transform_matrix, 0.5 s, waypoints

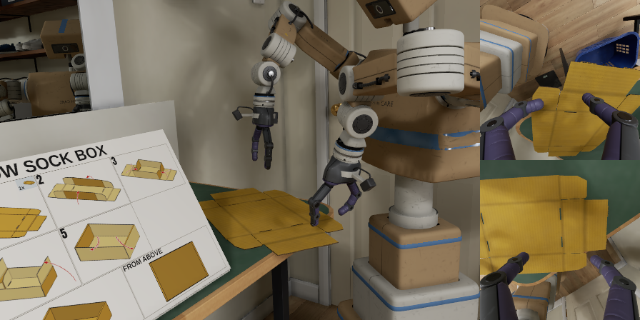R 400 -113 120, 10 1 -99, 7 -100 0, 100, tips 0 -59 146, 0 58 146. L 313 173 40, 15 -26 -95, 93 36 5, 59, tips 0 44 145, 0 -32 132. Base. Camera 660 1043 379, -17 -96 -21, -98 18 -6
right matrix: 0.992 0.072 0.103 0.400 0.071 -0.997 0.012 -0.113 0.104 -0.004 -0.995 0.120; gripper: 0.100; thumb: 0.000 -0.059 0.146; index: 0.000 0.058 0.146
left matrix: -0.328 0.933 0.147 0.313 0.897 0.356 -0.262 0.173 -0.297 0.046 -0.954 0.040; gripper: 0.059; thumb: 0.000 0.044 0.145; index: 0.000 -0.032 0.132
base: 0.000 0.000 0.000

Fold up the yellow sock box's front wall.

right matrix: 0.991 0.080 0.110 0.414 0.079 -0.997 0.016 -0.085 0.111 -0.007 -0.994 0.093; index: 0.000 0.058 0.147
left matrix: -0.238 0.955 0.180 0.306 0.895 0.287 -0.340 0.118 -0.376 0.080 -0.923 0.041; gripper: 0.034; thumb: 0.000 0.030 0.135; index: 0.000 -0.024 0.129
